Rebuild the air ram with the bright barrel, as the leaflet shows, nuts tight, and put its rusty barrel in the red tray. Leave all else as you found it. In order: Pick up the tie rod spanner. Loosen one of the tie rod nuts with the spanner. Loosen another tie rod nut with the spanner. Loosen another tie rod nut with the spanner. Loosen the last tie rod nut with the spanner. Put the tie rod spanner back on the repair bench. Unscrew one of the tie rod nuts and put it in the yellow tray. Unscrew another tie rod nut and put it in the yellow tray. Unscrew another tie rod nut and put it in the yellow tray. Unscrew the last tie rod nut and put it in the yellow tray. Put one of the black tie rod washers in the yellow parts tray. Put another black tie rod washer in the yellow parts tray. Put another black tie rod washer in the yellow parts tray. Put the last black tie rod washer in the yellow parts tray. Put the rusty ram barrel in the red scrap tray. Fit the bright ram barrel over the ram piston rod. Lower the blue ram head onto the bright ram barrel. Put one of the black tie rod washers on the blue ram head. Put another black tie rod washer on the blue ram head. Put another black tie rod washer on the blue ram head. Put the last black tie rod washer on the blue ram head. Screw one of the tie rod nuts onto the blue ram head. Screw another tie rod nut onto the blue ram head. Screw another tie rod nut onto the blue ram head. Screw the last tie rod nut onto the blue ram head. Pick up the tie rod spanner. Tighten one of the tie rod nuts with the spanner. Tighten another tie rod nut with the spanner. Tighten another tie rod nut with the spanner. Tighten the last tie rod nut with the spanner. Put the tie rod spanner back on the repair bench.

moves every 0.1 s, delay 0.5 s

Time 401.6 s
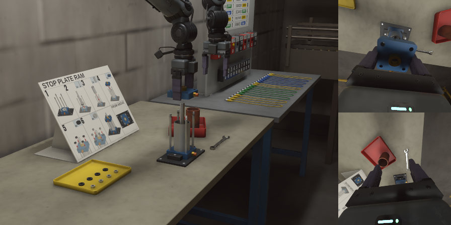C515 R546579687500600500590500456076e591466728 L513586617500600500544500590082e472483566

L500518500
L500522500
L500522500
L500522500
L500521500
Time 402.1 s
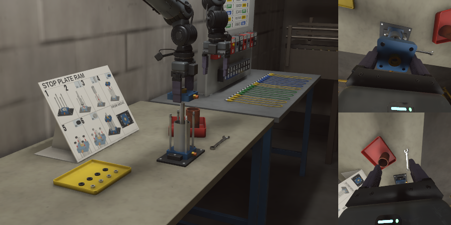C515 R546579687500600500590500456076e591466728 L513587617500600500544500590082e472484567

L500517500
L500511500
L500505500
hold
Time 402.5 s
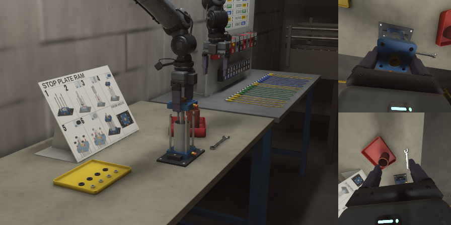C515 R546578687500600500590500456076e591466728 L513597617500600500544500590082e475489567

hold
hold
L500503500
L500507500
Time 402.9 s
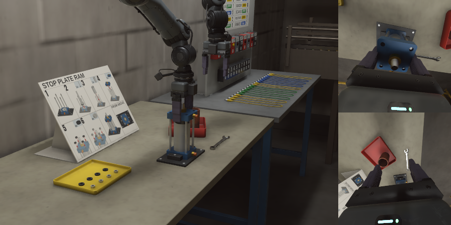C515 R546579687500600500590500456076e591466728 L513605617500600500544500590082e477494567

L500508500
L500506500
L500503500
hold
hold
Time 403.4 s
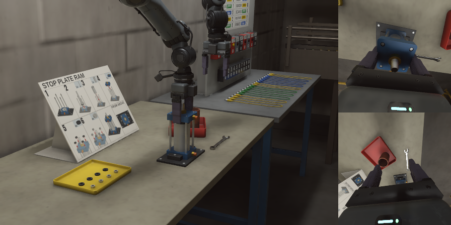C515 R546579687500600500590500456076e591466728 L513606617500600500544500590082e478495567

L500502500500500500512
hold
R500500500
hold
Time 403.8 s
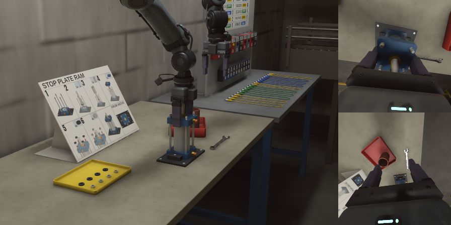C515 R546578687500600500590500456076e591466728 L513609617500600500544500590082e479496567

hold
hold
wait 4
L499492500
L499479500
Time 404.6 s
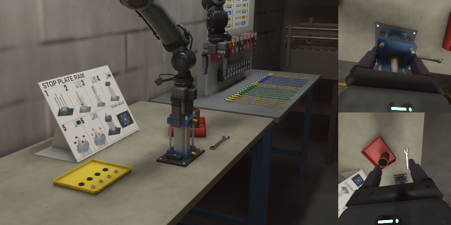C515 R546579687500600500590500456076e591466728 L513609617500600500544500590093e479496567

L499466500e489479500
L501457500
L497459499500499500500
L490469495499497500500
L480482488499492500460
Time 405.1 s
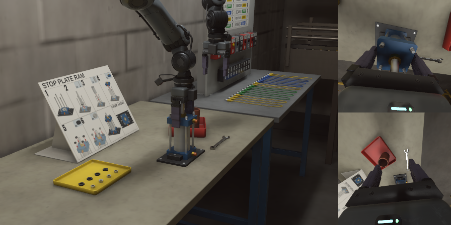C515 R546579687500600500590500456076e591466728 L513608617500600500544500590094e478496567

L467494481500487499460
L457508475500483499460
L453520473500480500500
L455529474500480500500
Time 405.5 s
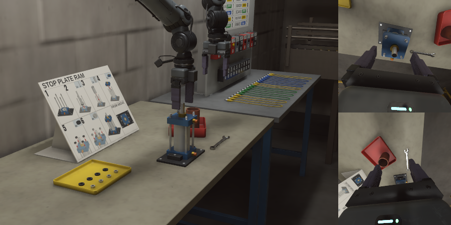C515 R546579687500600500590500456076e591466728 L513591617500600501543500590094e473486566

L457536475500480500460e500512474
L458539476500480501460
L459540477500480501470
L459540477500479500500
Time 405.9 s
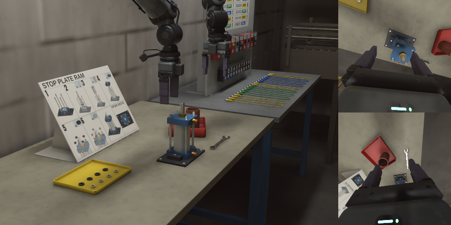C515 R546579687500600500590500456076e591466728 L499588609500600500526500597094e467482553

L459539477500479500500
L459538477500480501500
L461537478501481501500
L468531482501485501500
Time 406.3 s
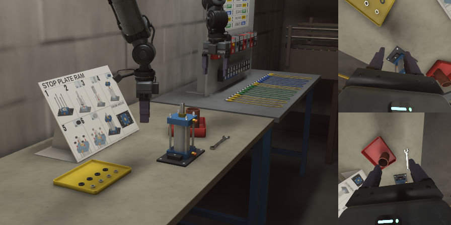C515 R546579687500600500590500456076e591466728 L480603598500600500495500600054e467488541

L478522488500490501500
L488512495500494500500
L496505498
hold
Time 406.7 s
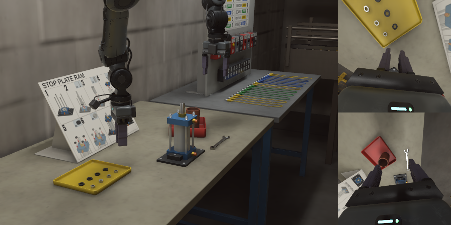C515 R546579687500600500590500456076e591466728 L461620588501600499464501593025e471497537

hold
hold
L499508501
L500515500
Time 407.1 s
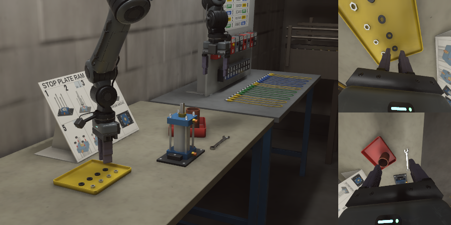C515 R546579687500600500590500456076e591466728 L451631582501600500448500585025e476504541

L502516501
L500513500
L499507500
hold
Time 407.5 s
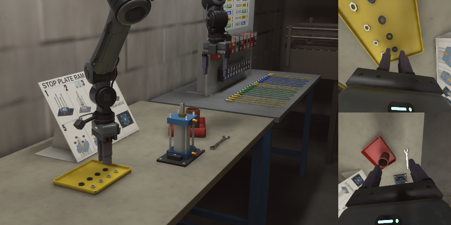C515 R546579687500600500590500456076e591466728 L451631581500600500448500585025e476504540

L500500500
L500500500500500501488
hold
hold
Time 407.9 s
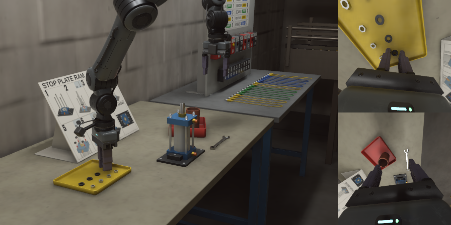C515 R546579687500600500590500456076e591466728 L451637582501600500448500585025e480509546

hold
hold
hold
hold
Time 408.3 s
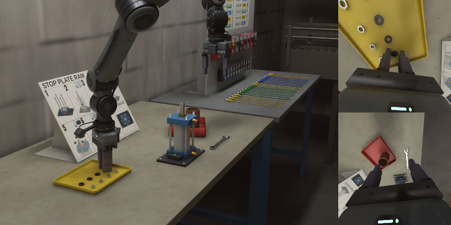C515 R546579687500600500590500456076e591466728 L451638582500600500448500585025e481510546

L500500500500500500496
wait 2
L500488501
L502476502500499500500
L507473506500495500500e484481483
L518475513500491499500e488485489
L529472522500486499500
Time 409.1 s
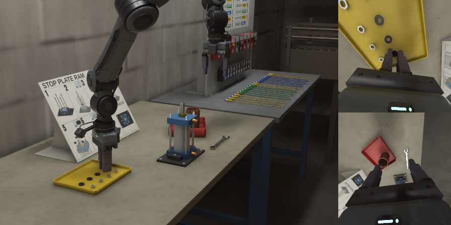C515 R546579687500600500590500456076e591466728 L451638581500600500448500585017e481509546

L535468527500482500500
L538466530500481500500
L540466531500480499500
R500500500 L540466531500480499500
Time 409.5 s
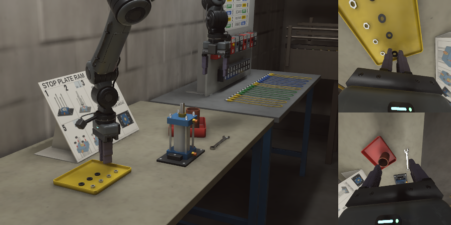C515 R546579687500600500590500456076e591466728 L452630583499600500445500583017e475504540

L541465531499480499500e501499517
L541465531499480500500e502499523
L540466532500480500500e504501526
L541467532500480499500e503494533
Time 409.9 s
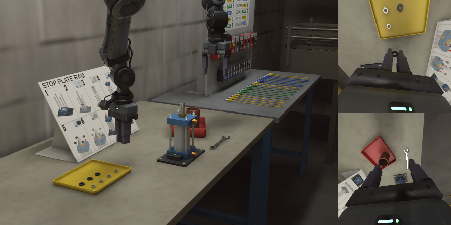C515 R546579687500600500590500456076e591466728 L467616594499600500426499567017e473500536

L540468532500480499500e500481543
L538477530500482500500e501476547
L535490526499484500500e506481545
R501500500500499500500 L525506518499489500500e511495531
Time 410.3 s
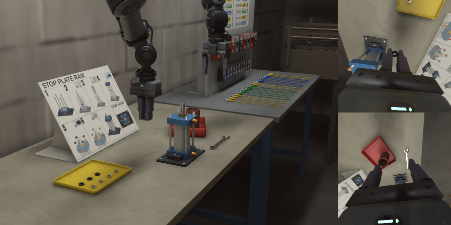C515 R546579687500600500590500456076e591466728 L484600608499600500409499542017e473500542

R500500500 L514518511500494500500e512508515
L507525504e510513505
L502525501501499500500
L500515501
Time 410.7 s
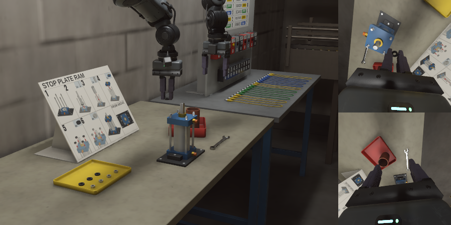C515 R546579687500600500590500456076e591466728 L502587622499600500401499513017e474493559

hold
L499500500
hold
L500501499
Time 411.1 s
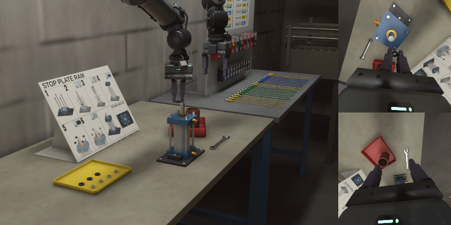C515 R546579687500600500590500457076e591466728 L509593627500600499400500502017e478495568

L500505499
L499509499
L500510500500500499500
L500510500500500499510
L500506500500500500509
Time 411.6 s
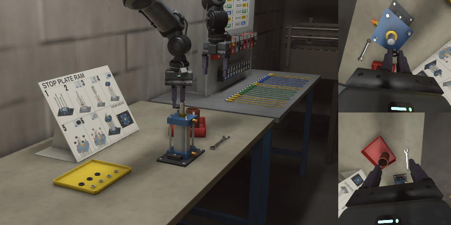C515 R546579687500600500590500457076e591466728 L509597628499600500400499502017e479497568

hold
hold
hold
hold
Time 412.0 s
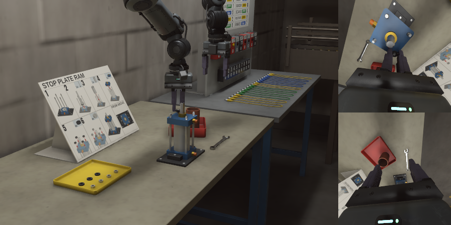C515 R546579687500600500590500457076e591466728 L509600627500600500400500502017e480498568

hold
hold
L500486500
L499471500
L496465498
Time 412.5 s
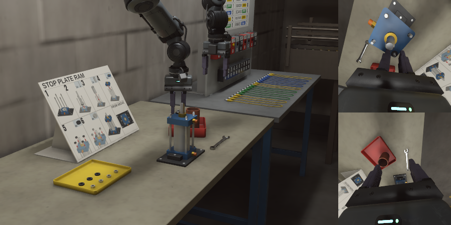C515 R546579687500600500590500457076e591466728 L509602627500600500400500502026e481499568

L494468494499501500500e486475499
L485480486499503500500e483472494
L474495478500505500500e483483480
L466511470500506500500e485495468
L461523466500508500500e489504462
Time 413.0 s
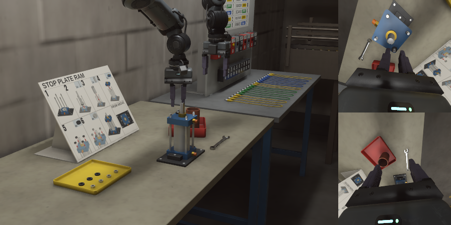C515 R546579687500600500590500457076e591466728 L509594627500600500400500502026e479496567

L460530465500508499500
L460532465500508500500
L460532465500508500500
L460532465500508500500
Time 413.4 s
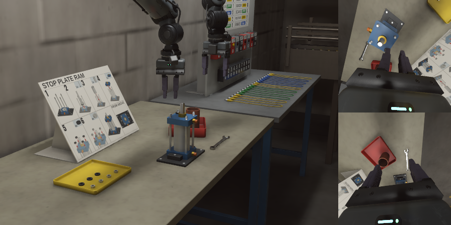C515 R546579687500600500590500457076e591466728 L500587620500600500400500507026e472487562

L459532465500508500500e499504481
L461532466500508500500e501504486
L460532466500508500500e503507490
L460532465500508501500e504510493
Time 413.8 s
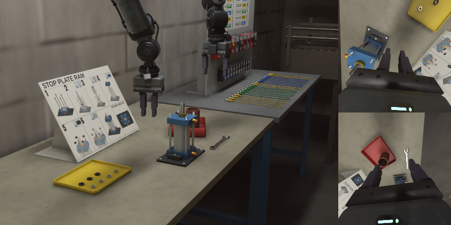C515 R546579687500600500590500457076e591466728 L483601604500600500402500519026e468489547

L462530467501508501500
L466528470501507500500
L474521478500505500500
L484514487500503501500
